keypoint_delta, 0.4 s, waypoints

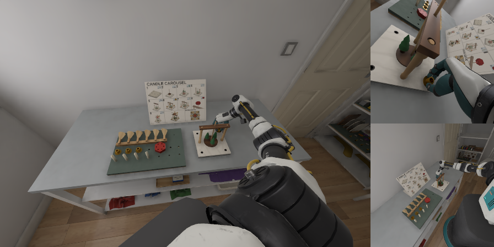R 238 637 566, -2 100 -1, -99 -2 13, 14, tips 15 32 124, 24 60 126, 6 60 126, -10 43 56, -22 42 51. Base. Head -36 45. Camera 683, 1 72 69, 100 -1 0

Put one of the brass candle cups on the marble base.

R500509500488500501515500498t501505499i499495499m500498499r500499501l500499502
